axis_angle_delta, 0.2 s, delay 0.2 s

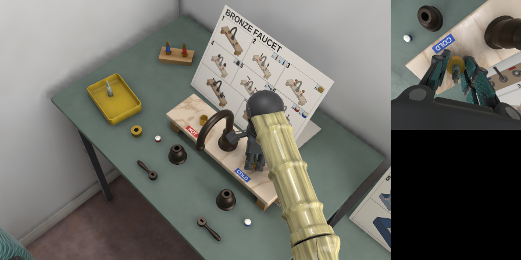R 605 -532 110, 0 0 -100, 99 16 0, 33. Camera -13 -563 1129, 54 18 -82, 29 -96 -1

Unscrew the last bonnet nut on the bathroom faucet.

position: 0.0 -0.1 0.0; rotation: 0.00 0.00 1.00 33.3; gripper: 0.0
